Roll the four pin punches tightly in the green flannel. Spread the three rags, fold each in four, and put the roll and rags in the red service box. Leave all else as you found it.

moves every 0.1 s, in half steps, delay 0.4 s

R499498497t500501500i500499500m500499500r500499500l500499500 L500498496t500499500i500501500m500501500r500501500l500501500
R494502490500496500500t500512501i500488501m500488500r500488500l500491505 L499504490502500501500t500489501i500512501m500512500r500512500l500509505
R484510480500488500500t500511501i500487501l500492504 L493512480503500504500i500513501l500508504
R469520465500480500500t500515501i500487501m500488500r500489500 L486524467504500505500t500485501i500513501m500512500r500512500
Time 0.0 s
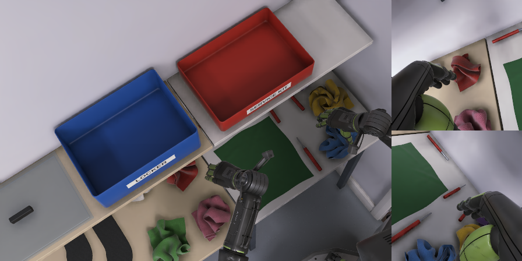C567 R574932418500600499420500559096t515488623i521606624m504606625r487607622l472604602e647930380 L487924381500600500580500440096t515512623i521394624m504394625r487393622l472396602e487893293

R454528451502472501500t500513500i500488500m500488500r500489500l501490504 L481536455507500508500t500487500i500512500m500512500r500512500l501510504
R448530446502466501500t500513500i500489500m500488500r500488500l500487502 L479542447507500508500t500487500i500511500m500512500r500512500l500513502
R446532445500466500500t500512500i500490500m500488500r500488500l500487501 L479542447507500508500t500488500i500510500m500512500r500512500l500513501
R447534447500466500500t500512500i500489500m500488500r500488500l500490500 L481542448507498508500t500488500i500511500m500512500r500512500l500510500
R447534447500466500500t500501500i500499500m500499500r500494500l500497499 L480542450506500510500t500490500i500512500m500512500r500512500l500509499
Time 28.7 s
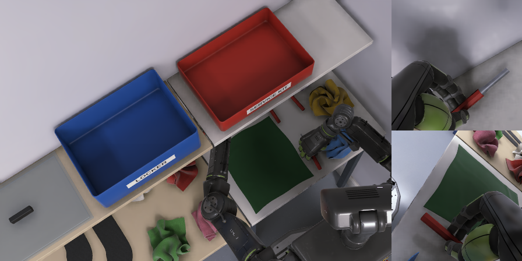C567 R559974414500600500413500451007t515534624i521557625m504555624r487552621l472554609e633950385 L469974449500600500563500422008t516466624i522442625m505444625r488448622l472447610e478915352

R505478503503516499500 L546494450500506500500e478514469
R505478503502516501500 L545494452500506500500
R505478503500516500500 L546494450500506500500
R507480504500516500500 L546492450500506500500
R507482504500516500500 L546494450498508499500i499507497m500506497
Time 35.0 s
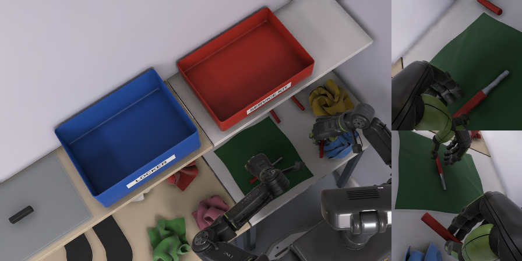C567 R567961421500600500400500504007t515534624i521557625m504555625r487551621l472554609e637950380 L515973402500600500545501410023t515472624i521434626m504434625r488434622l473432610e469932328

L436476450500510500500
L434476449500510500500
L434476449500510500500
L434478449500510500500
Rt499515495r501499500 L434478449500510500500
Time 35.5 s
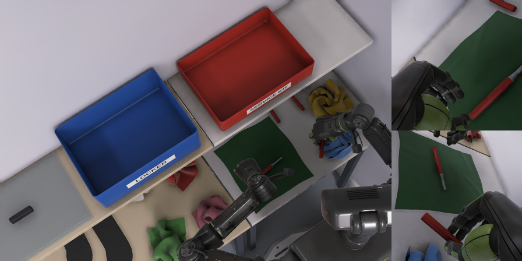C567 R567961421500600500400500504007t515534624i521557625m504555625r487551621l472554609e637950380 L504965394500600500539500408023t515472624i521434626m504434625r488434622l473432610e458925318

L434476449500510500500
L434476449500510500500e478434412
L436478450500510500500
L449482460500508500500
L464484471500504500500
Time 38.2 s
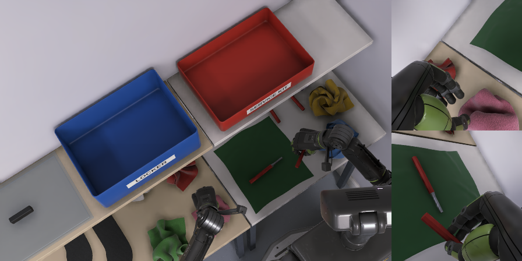C567 R548964412500600500406500535007t515534624i521557625m504555625r488551621l472554609e623956372 L470954368500600500522500403023t515472624i521434626m504434625r488434622l473432610e444899274

R439514470499528502500e462498515
R441518470502524501500e463496516
R451520473502518501500e469496515
R460518478499514502500e474494513
R472514484499510502500e482496513
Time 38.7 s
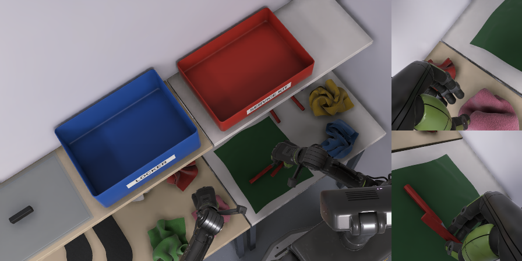C567 R531967405500600500419500559007t515534624i521557625m504555625r488551621l472554609e612958371 L470954368500600500522500403023t515472624i521434626m504434625r488434622l473432610e444899274

R482510488e488496509
R493506492500502500500
R499498497
hold
hold
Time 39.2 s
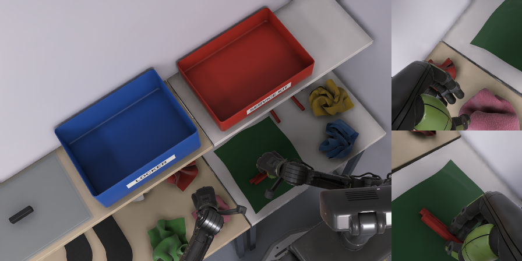C567 R518972398500600501430500572007t515534624i521557625m504555625r488551621l472554609e604957375 L470954368500600500522500403023t515472624i521434626m504434625r488434622l473432610e444899274

hold
hold
R504498500
hold
hold
R502498501
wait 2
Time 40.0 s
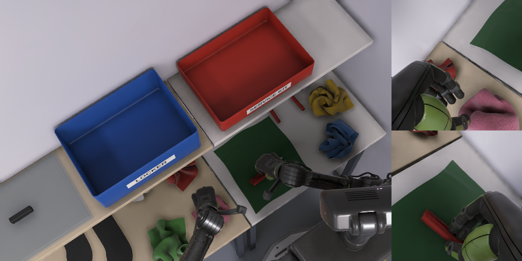C567 R517973397500600501431500572007t515534624i521557625m504555625r488551621l472554609e603956376 L470954368500600500522500403023t515472624i521434626m504434625r488434622l473432610e444899274

R503498499
R503502499e505496512
R503504499e505494519
R502504501e505496519
R501504498499502502500e502498513
R503504499e503498504
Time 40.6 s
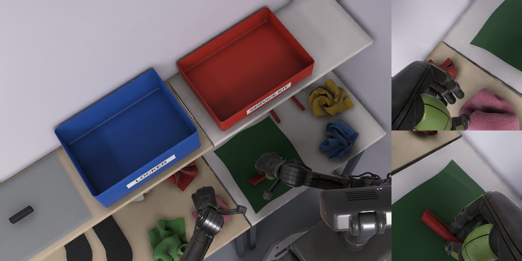C567 R517973397500600501431500572007t515534624i521557625m504555625r488551621l472554609e604956376 L470954368500600500522500403023t515472624i521434626m504434625r488434622l473432610e444899274

R502504501
R502504501
R503504499
R503504499
R502504501
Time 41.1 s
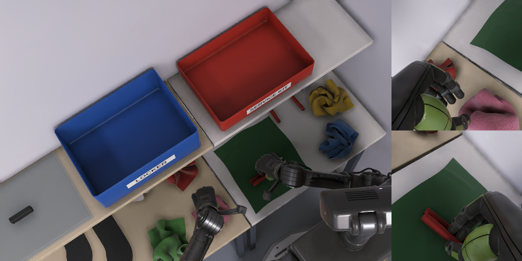C567 R517975397500600500431500573007t515534624i521557625m504555625r488551621l472554609e605955379 L470954368500600500522500403023t515472624i521434626m504434625r488434622l473432610e444899274

R503496499i500491496r500501500
R503496499
hold
Ri499492497r500499500
hold
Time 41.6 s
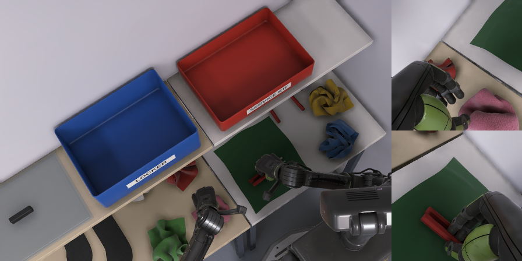C567 R517976397499600500431499573007t515533624i521556625m504555625r488551621l472554609e606955379 L470954368500600500522500403023t515472624i521434626m504434625r488434622l473432610e444899274

hold
R503498499t500509497i500495498m500497498
R503498499498502499500t500501500i500499500m500499500r500501500
Rt500498500i500502500m500502500r500503500l500502500
Rt500489501i500510501m500511501r500514500l500512500
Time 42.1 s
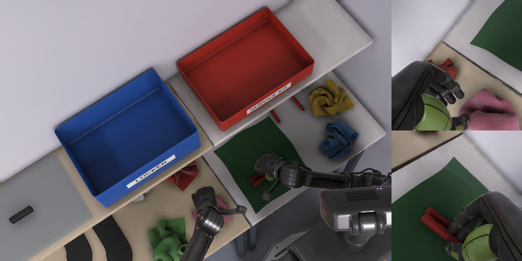C567 R517976397500600500431500573007t514533624i521556625m504555625r488551621l472554609e605955379 L470954368500600500522500403023t515472624i521434626m504434625r488434622l473432610e444899274

Rt500492501i500509501m500511501
R502496501
Rt501499500m500505501r500504500l501504500
Ri500501500
hold
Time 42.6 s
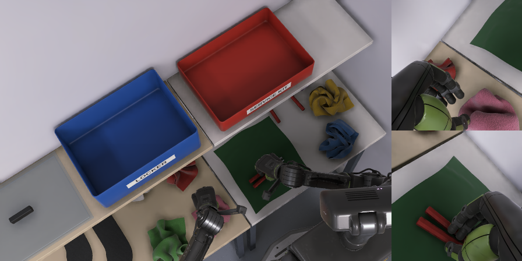C567 R517976397500600499432501573014t514531624i521560625m504559624r488558621l472560609e605955379 L470954368500600500522500403023t515472624i521434626m504434625r488434622l473432610e444899274

hold
hold
R503490499t500497500i500504500m501504500r500503500l500504500
R503480499502498501500
R503468504502494501500i500503500m500502500e497490526
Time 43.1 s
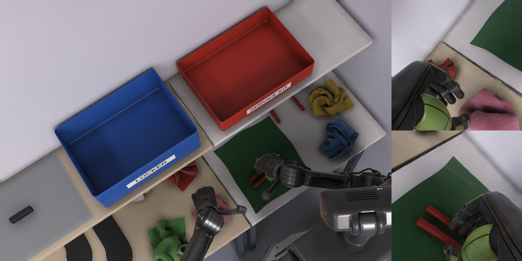C567 R517976397500600499432501573021t515529624i521564625m504565625r488565621l473567609e605955379 L470954368500600500522500403023t515472624i521434626m504434625r488434622l473432610e444899274

R506464510500490500500e500486537
R509470521500484500500
R509476533500478500500
R511482545500474500500
R514488553500470500500
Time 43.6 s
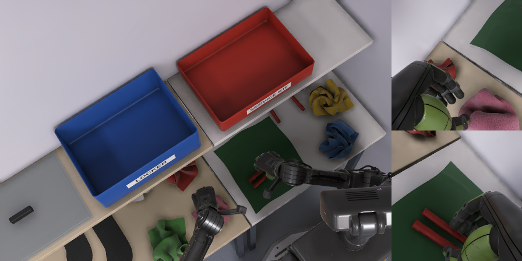C567 R517971398500600500430500571027t515526624i521568625m504569625r488568621l473570609e604954382 L470954368500600500522500403023t515472624i521434626m504434625r488434622l473432610e444899274

R514492556499468502500
R515494559499468502500
R517494560500468500500
R515492559500468500500
R515492559500466500500
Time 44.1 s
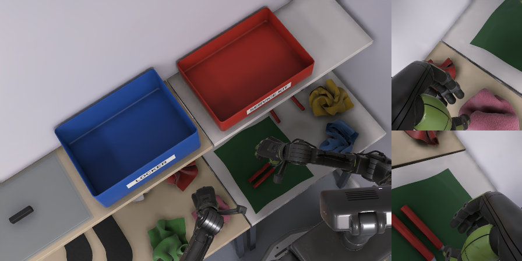C567 R519966409500600500415500553027t515526624i521568625m504568625r488568621l473571609e609949393 L470954368500600500522500403023t515472624i521434626m504434625r488434622l473432610e444899274

R515492559500466500500
R517492560500468500500
R516492557499468502500
R514494556501468503500
R513496558502468501500
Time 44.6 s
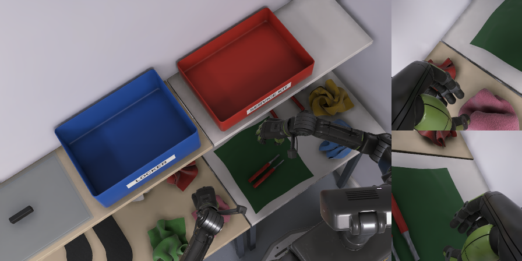C567 R523965426500600500403500523027t515526624i521568625m504568625r488568621l473571609e616941405 L470954368500600500522500403023t515472624i521434626m504434625r488434622l473432610e444898274

R512502557500466500500
R507508552500466500500
R504514550500468500500
R502518549502466501500
R500524548503466499500
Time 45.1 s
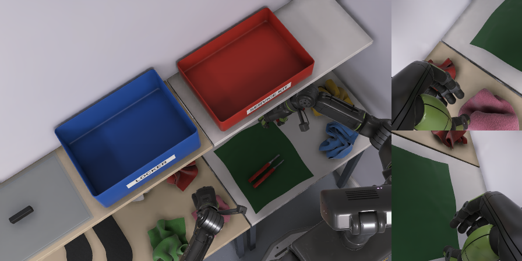C567 R526964443500600500400500493027t515526624i521568625m504568625r488568621l473571609e616932414 L470954368500600500522500403023t515472624i521434626m504434625r488434622l473432610e444898274

R499526547501468498500
R499520538500474500500
R501514526502482501500
R502506513502490501500
R503500504
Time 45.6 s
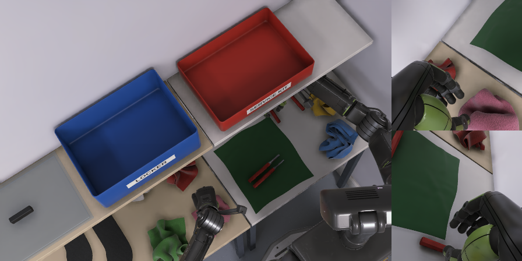C567 R526970457500600500407500462027t515526624i521568625m504568625r488568621l473571609e605925419 L470954368500600500522500403023t515472624i521434626m504434625r488434622l473432610e444898274

hold
hold
hold
R501502498
R501506498
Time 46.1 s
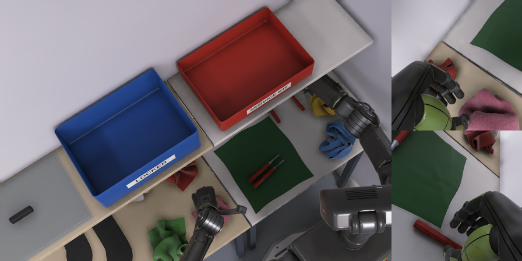C567 R526973462499600500413499451027t515526624i521568625m504568625r488568621l473571609e594919422 L470954368500600500522500403023t515472624i521434626m504434625r488434622l473432610e444898274

R503506499
R502506501
R502506501
R501506498
R503506499
R503506499
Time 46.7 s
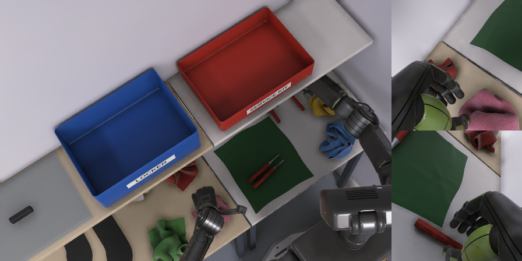C567 R526974462499600500413500452027t515526624i521568625m504568625r488568621l473571609e594919421 L470954368500600500522500403023t515472624i521434626m504434625r488434622l473432610e444898274

R502506501501500498500
R502506501
R501506498
R501506498
R501506498
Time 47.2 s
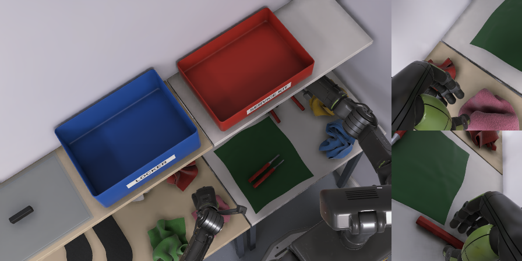C567 R526976463500600500413500452027t515526624i521568625m504568625r488568621l473571609e593919421 L470954368500600500522500403023t515472624i521434626m504434625r488434622l473432610e444898274

R502506501
R502506501
R504498497
hold
R503498499
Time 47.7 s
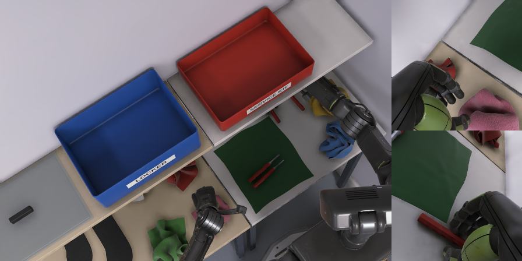C567 R526979463500600500413501452027t515526624i521568625m504568625r488568621l473571609e591919421 L470954368500600500522500403023t515472624i521434626m504434625r488434622l473432610e444898274

hold
hold
Ri499500500
R503498499t500504500i500495500m500495500r500496500l500495500
hold
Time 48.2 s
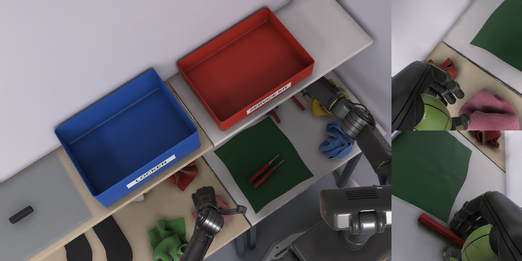C567 R526979463500600500413500452027t515526624i521568625m504568625r488568621l473571609e591919421 L470954368500600500522500403023t515472624i521434626m504434625r488434622l473432610e444898274

Ri500495500m500495500r500496500l500495500
Rt500503500i500495500m500495500r500496500l500495500
Rt500503500i500495500m500495500r500496500l500495500
Ri500495500m500495500r500496500l500495500
Rt500503501i500494500m500495500r500496500l500495500
Rt500503501i500494500m500495500r500496500l500495500
Rt500499500m500494500r500496500l500495500
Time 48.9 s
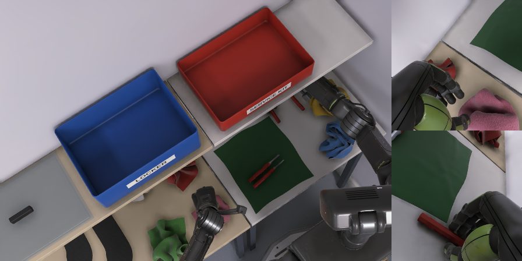C567 R526979463500600500413500452016t515530624i521562626m504562625r488563621l473564609e591919421 L470954368500600500522500403023t515472624i521434626m504434625r488434622l473432610e444898274

R503500499t500505498i500497498m500499499r500493500l500495500
R503502499t501512496i499495497m500499498
Rt501518494i499494497m500499498
Rt501516495
Ri500492497m500497499
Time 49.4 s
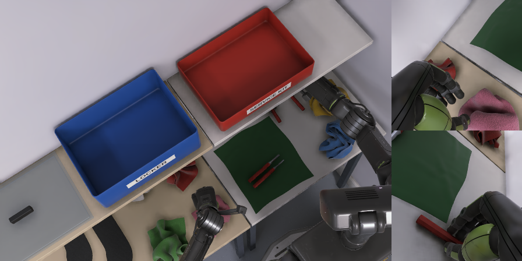C567 R526979463500600500413500452010t515531625i521556626m504555626r488556621l472556609e591919421 L470954368500600500522500403023t515472624i521434626m504434625r488434622l473432610e444898274

Rr500497499
R501502498
hold
hold
hold
hold
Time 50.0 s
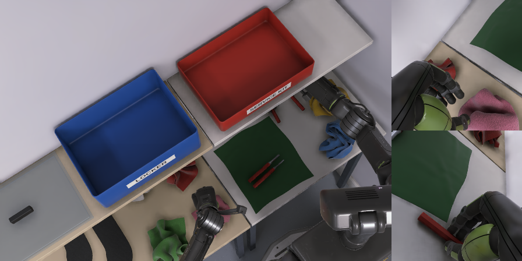C567 R526979463500600501413501452008t516533624i521556625m504556625r487553622l472553609e591919421 L470954368500600500522500403023t515472624i521434626m504434625r488434622l473432610e444898274

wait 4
R502496497
R502490497t499514496i499493498r501497499
R502486497499502502500
R502484497
R502484497i499491497
R504484497
hold
hold
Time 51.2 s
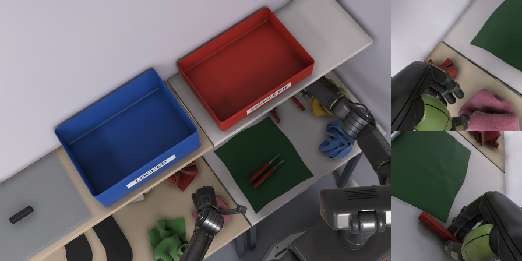C567 R526978463500600500412500452008t516534624i521557626m503556625r488551621l472553609e592919421 L470954368500600500522500403023t515472624i521434626m504434625r488434622l473432610e444898274

hold
R501496498
hold
R499496497
hold
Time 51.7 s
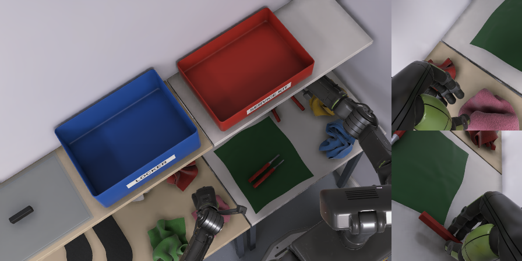C567 R526976463500600500412500452008t515534624i521557626m503556625r488551621l472553609e593919421 L470954368500600500522500403023t515472624i521434626m504434625r488434622l473432610e444898274

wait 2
R503492490500504500500
R505488482500510500500
R505484475500516500500
R504480468500522500500
R502478455500528500500
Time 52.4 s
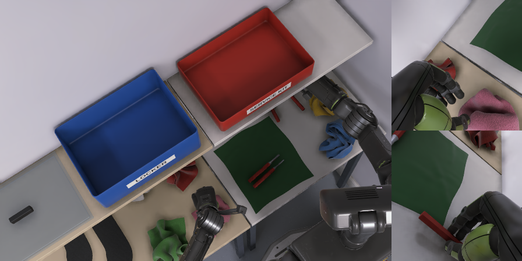C567 R525975462500600500412500453008t515534624i521557626m503556625r488551621l472553609e593919421 L470954368500600500522500403023t515472624i521434626m504434625r488434622l473432610e444898274

R501480445498532499500
R497484441498532499500
R492490441500532500500
R490494440499534502500t499514495m501498499r500499500
R491496438499534502500
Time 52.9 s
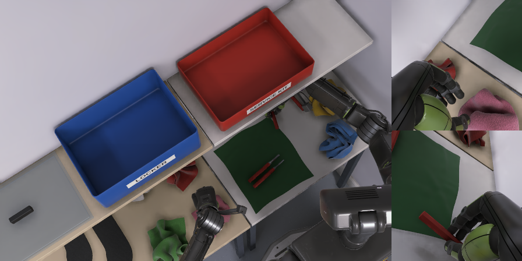C567 R526971453500600500404500471008t515534624i521557626m503556625r488551621l472553609e605927418 L470954368500600500522500403023t515472624i521434626m504434625r488434622l473432610e444898274

R490498437500534500500
R489498439500534500500
R489498439500534500500
R490500437498534499500
R490500437498534499500
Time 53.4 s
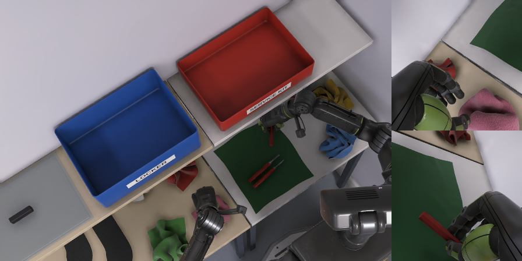C567 R524969436500600500400500502008t515534624i521557626m504556625r487551622l472553609e615935411 L470954368500600500522500403023t515472624i521434626m504434625r488434622l473432610e444898274

R489498439500534500500
R490498440500534500500
R490498440500532500500r500497499
R491500447500530500500
R491504454500526500500
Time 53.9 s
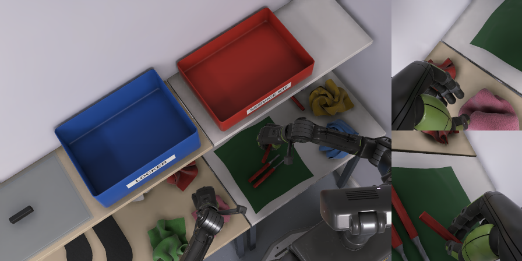C567 R520970419501600499406501534008t515534624i521557626m504556625r487551622l472553609e615943402 L470954368500600500522500403023t515472624i521434626m504434625r488434622l473432610e444898274

R492510461500522500500
R493512471500518500500i500489496m500497499l500498500
R497514480500514500500t502505498i500495498m500497499l500499500
R498514487500508500500t501496503i500499501m500497501r500502500
R499508493500504500500i500499501l500501500
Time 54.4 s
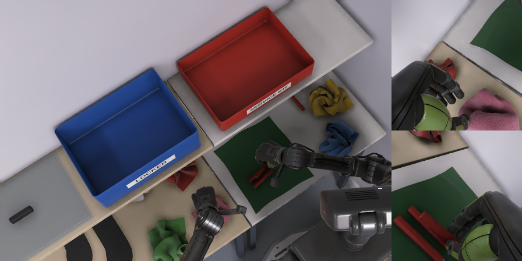C567 R517970405500600499419500559000t514540622i520553625m504555625r487549621l472553609e608950391 L470954368500600500522500403023t515472624i521434626m504434625r488434622l473432610e444899274

Rt501498503m500498501
R501498498t501502501
Rt501504500
R503494502t501501500i500500499m500501500r500501501
R507480513500494500500t500496500i500505500m499506500r500506501l500505500
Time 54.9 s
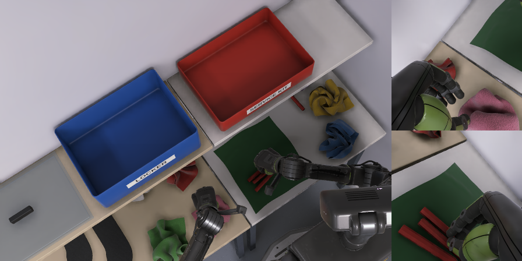C567 R516973401500600499425500567000t514539624i521552625m504551625r487550621l472552609e606953385 L470954368500600500522500403023t515472624i521434626m504434625r488434622l473432610e444899274

R512468527500488500500t500489500i500513501m499513500r500512501l500512500
R519464543502480501500t500486500i500515500m500515500r500516500l500515500
R527468554502474501500m500512500r500511499
R530476561500470500500r500507499l500507500
R532484561500468500500i500502500m500502500
